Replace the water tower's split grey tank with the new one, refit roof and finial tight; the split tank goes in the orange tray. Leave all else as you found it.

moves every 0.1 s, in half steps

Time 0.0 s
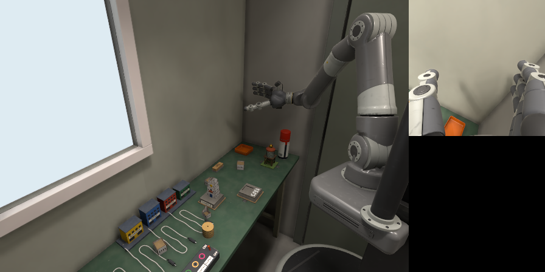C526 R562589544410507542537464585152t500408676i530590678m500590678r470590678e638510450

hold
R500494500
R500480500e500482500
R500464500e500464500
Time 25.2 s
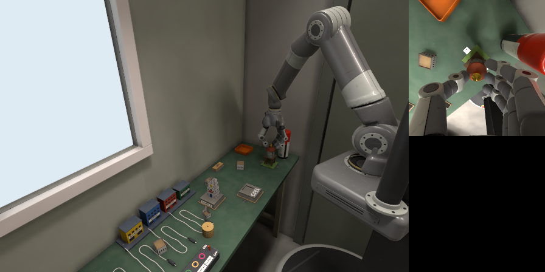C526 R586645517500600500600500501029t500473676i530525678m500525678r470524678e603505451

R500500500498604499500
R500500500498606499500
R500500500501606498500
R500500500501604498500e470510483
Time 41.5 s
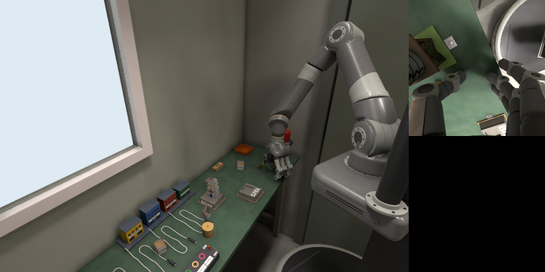C526 R586671492501600498541498409041t500466675i530552682m500530678r470545681e633517478

Ri500519498r500519499
Ri500519497r500519498
Rt500501500i500519495r500519497
Rt500501500i500519495r500519496
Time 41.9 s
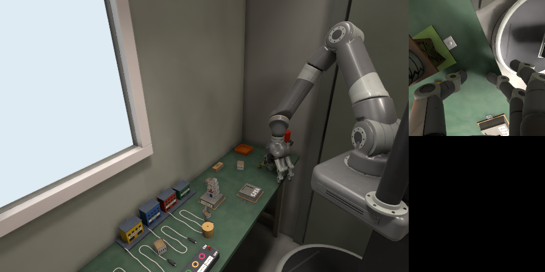C526 R586672492501600498541498409040t500468675i530575680m500530678r470567680e633517478

R500498497500500500500t500502500i500519494r500519495
R491480492i500518493r500519494
R475462492500504500500t500501500i500518491r500518493
R454452498500514500500t500499500i500515492r500516493
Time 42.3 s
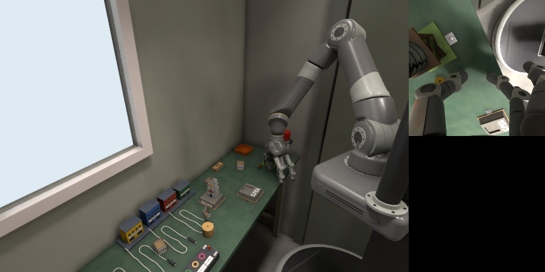C526 R583667491501600499540498408038t500469675i530601671m500530678r470594673e633515475

R443454509500526500500i500511494r500512494
R440468518500532500500i500507496r500509496
R442478525502536501500i500506497r500506498
R443482527502536501500t500499500i500505497r500505498
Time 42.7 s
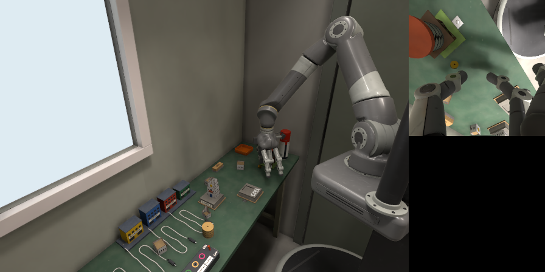C526 R571660494500600499518499402039t500468675i530613664m500530678r470607667e628513473

R446484527500534500500i500505497r500505498
R455488522500530500500i500505497r500505497
R467490517503526500500r500505497
R482492509503534500500i500504497r500505497
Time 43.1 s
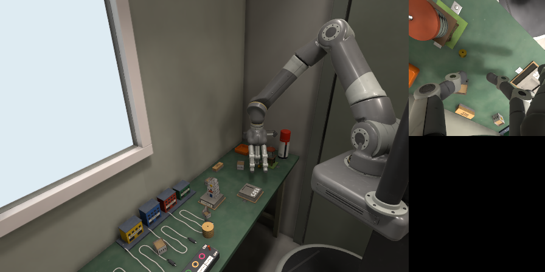C526 R561657499500600500494500400040t500467675i530620660m500530678r470613664e623515474

R495498503500550500500i500504497
R499500502500570500500i500504497r500503498
R502500501502588501500i500503498r500503499
R501500498502596501500i500503498r500503499
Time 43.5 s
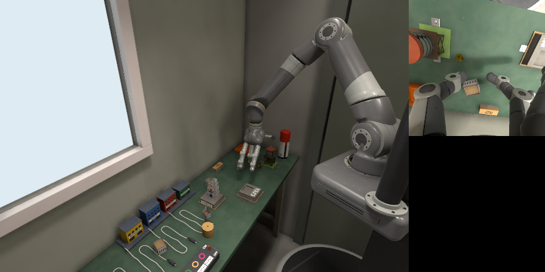C526 R560656500500600500445500417040t500467675i530624657m500530678r470618661e618513471

R501500498500596500500r500503498
R500500500500596500500r500505496
R500500500500596500500r500505496
R500498500500596500500
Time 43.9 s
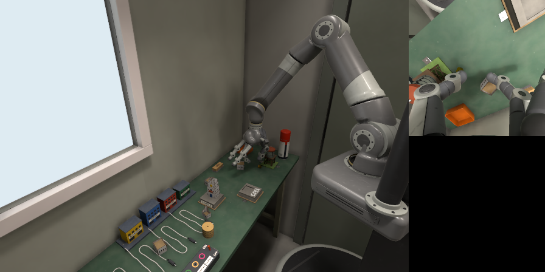C526 R560656499500600500403500477040t500467675i530626655m500530678r470623658e613511466

R500498500500596500500r500503497
R501500498500596500500r500502498
R500500500500596500500
R500500500500596500500
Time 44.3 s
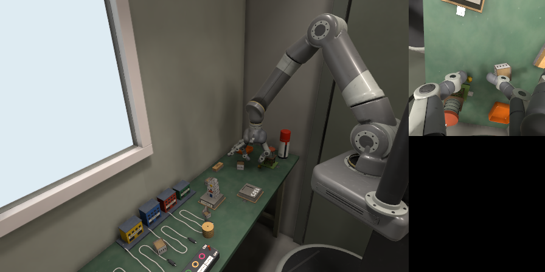C526 R560656500500600500413500549040t500467675i530626655m500530678r470626655e608510461

R500500500500592500500
R500500500500574500500
R500500500501556498500
R502502504505538494500
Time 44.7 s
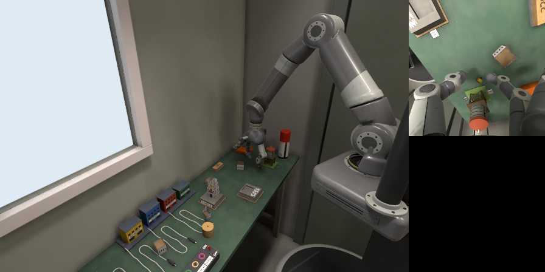C526 R560656500500600500455500589040t500467675i530626655m500530678r470626655e603509457

R504506508509526486500
R505508510510524482500
R505508512510526479500
R505508512509528477500
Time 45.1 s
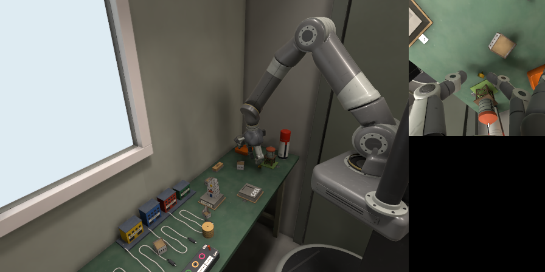C526 R561658502513599505475498597040t500467675i530626655m500530678r470626655e593512453

R505510512509528477500
R505510512509526477500e453532497
R505508512507526477500e453538502
R506508515504528477500
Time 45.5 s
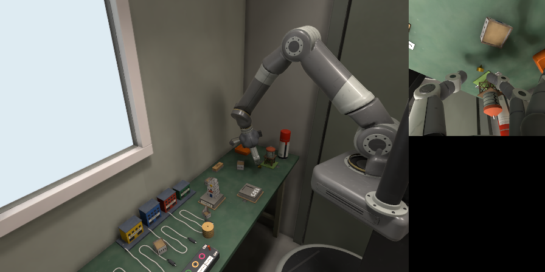C526 R563660505531595506496495600040t500467675i530626655m500530678r470626655e583519452

R502510513504528477500
R504510514502526476500
R505508512500524479500
R504508508500518484500
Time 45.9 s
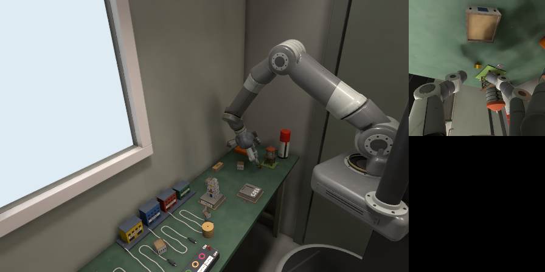C526 R564661507548588499516493598040t500467675i530626655m500530678r470626655e573529454

R503504505501512490500
R500502503500506494500
hold
hold
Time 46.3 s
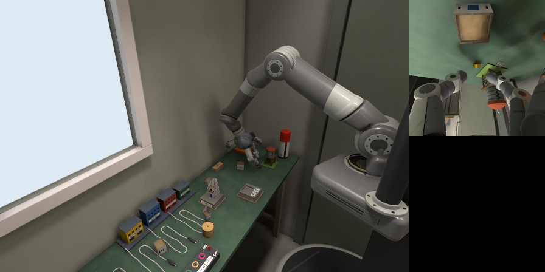C526 R565662508552585496521492597040t500467675i530626655m500530678r470626655e571533456

hold
R506512500498500493500
R510526501498500487500
R510534501496502483500
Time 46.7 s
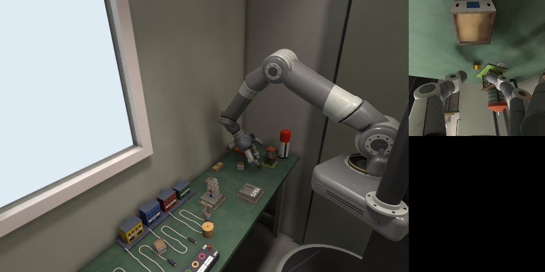C526 R566665508556583495521492597040t500467675i530626655m500530678r470626655e569537456

R512532502497502482500
R512530502497500485500
R508526499498500490500
R504514498500500494500
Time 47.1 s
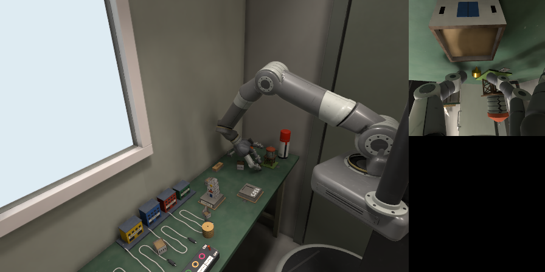C526 R568671508565576492521492597040t500467675i530626655m500530678r470626655e564547459

hold
R500504500500500500500t500499501
hold
Rm500490500
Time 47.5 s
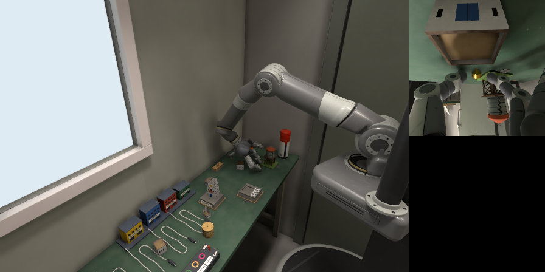C526 R568671508566575492521492597040t500468676i530626655m500530678r470626655e563548459

Rt500515501m500490501
Rt500514502m500490500
Rm500493500
hold
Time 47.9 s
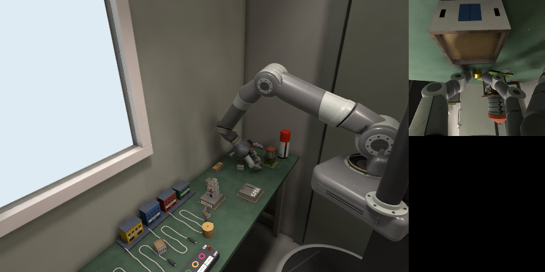C526 R568671508566575491521493597019t500478678i530626655m500519678r470626655e563548459

hold
Rm500497499
Rm500495498
Rm500494498
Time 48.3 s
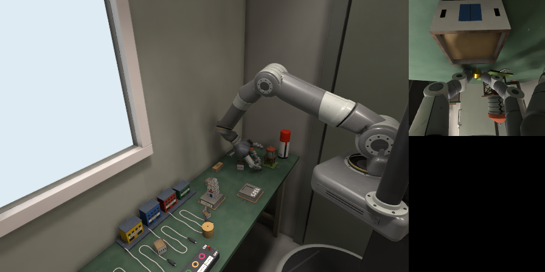C526 R568671508566575491521493597016t500478678i530626655m500517678r470626655e563548459

Rm500494498
Rm500494498
hold
hold
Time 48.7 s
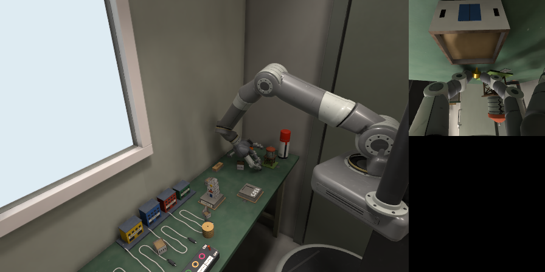C526 R568671508566575491521493597015t500478678i530626655m500516678r470626655e563548459

R502498501m500495498
R502490501m500496499
R496482499502500504500m500497499
R490478497503500505500m500499500
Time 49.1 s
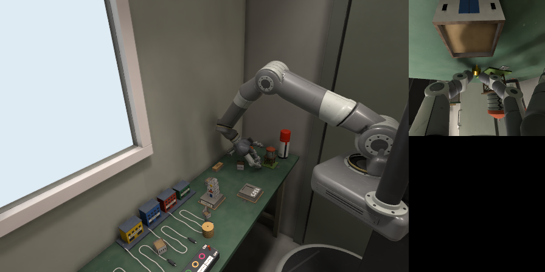C526 R567668508564576492521492597010t500480678i530626655m500513677r470626655e564546458

R493486496502500504500m500502501
Rm500503501
hold
hold
Rt500497501m500505501
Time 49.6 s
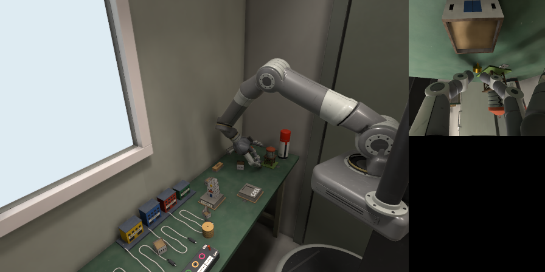C526 R567667508563577493521492597012t500481678i530626655m500516678r470626655e565544457

Rt500479506m500522506r500500501
Rt500457506i500499501m500548506
Rt500438499m500558500r500498502
Rt500443493i500499501m500552494
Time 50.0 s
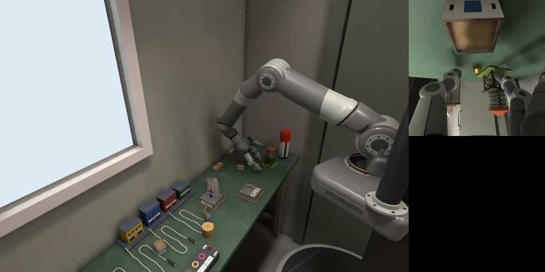C526 R567667508563577493521492597092t500444684i530626656m500560685r470626656e565544457

Rt500464492i500499501
Rt500482494
hold
hold
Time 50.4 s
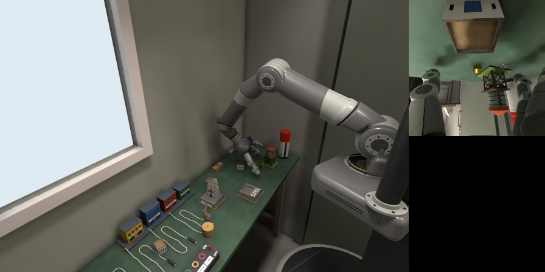C526 R567667508563577493521492597152t500409677i530625657m500590679r470624657e565544457

Rt500507499m500492500
R500502500t500511499m500488499
R502502501498502499500m500490499
R502502501497502500500t500508499m500490499
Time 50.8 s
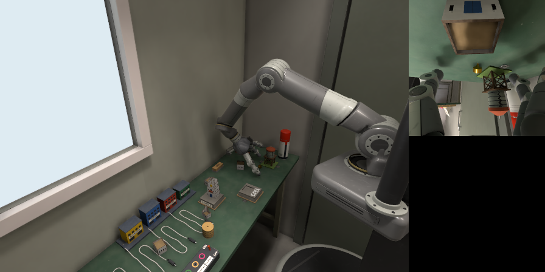C526 R567668508564577492522492597137t500418677i530625657m500579678r470624657e565545458

Rt500507499m500488500
Rt500507500m500488500
R502500501500502500500t500507500m500488500
Rt500507500m500488500
